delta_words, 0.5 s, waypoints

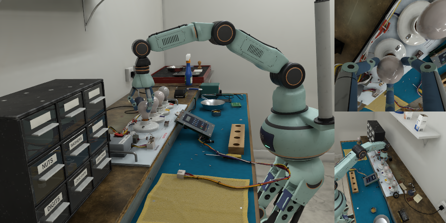R -112 348 1343, 0 100 0, 100 0 -4, 55, tips 0 -35 146, 31 17 146, -31 17 146. Base. Camera 1385, -1 27 96, 100 4 0

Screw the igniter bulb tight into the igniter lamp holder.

R down 4 near 1 cw 50 close 15t500513496i485492494m517490494 B500500500
